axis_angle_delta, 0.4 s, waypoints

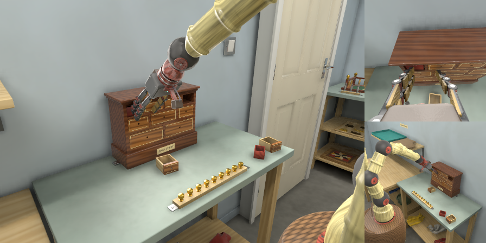R 619 284 212, 67 21 -71, 29 -96 0, 63. Base. Camera -142 471 462, 86 -36 -35, -39 -92 0

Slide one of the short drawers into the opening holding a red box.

position: -8.3 -5.2 -11.3; rotation: -0.20 0.80 -0.57 15.2; gripper: 7.1
